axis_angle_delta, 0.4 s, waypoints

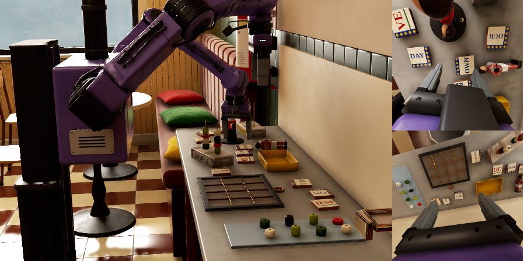R 489 25 1071, 0 0 -100, 0 100 0, 94. L 476 421 815, 7 20 -98, 95 -31 0, 72. Base. Camera 230 -1532 1296, 5 97 -23, 100 -6 -2

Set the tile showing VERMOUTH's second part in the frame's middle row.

right position: 0.0 0.0 0.0
left position: 1.7 0.4 0.7; rotation: 0.00 0.00 -1.00 48.1
base: 0.0 0.0 0.0
